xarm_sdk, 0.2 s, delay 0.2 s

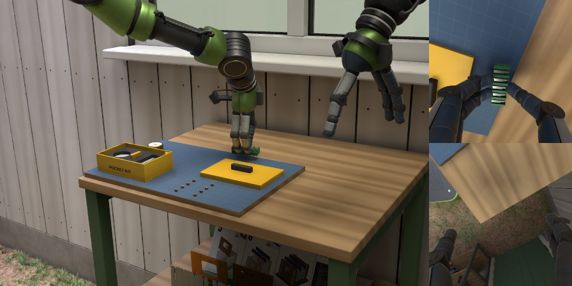R 645 -187 989, 0 0 -100, 100 0 0, 126, tips 0 -75 146, 12 74 147, -12 74 147. L 646 188 844, 0 0 -100, 77 64 0, 17, tips 0 16 145, 12 -17 147, -12 -17 147. Base. Camera 9 -823 1237, 46 84 -31, 87 -49 -4
right.set_servo_cartesian([644.8, -187.4, 988.8, -179.8, 0.0, 90.0])
right.set_gripper_position(850)
right.move_thumb(0.0, -74.8, 145.6)
right.move_index(11.5, 73.6, 146.7)
right.move_middle(-11.5, 73.6, 146.7)
left.set_servo_cartesian([646.0, 188.0, 844.0, 179.9, -0.2, 129.8])
left.set_gripper_position(112)
left.move_thumb(0.0, 16.5, 145.2)
left.move_index(11.5, -17.2, 146.7)
left.move_middle(-11.5, -17.3, 146.7)
base.move(0.0, 0.0, 0.0)

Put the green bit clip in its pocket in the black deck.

right.set_servo_cartesian([644.5, -187.5, 988.9, -179.8, -0.1, 90.0])
left.set_servo_cartesian([619.8, 192.2, 885.6, 179.6, 0.3, 138.0])
left.set_gripper_position(11)
left.move_thumb(0.0, 7.9, 142.1)
left.move_index(11.5, -10.7, 144.1)
left.move_middle(-11.5, -10.6, 144.1)
base.move(0.0, 0.1, 0.0)
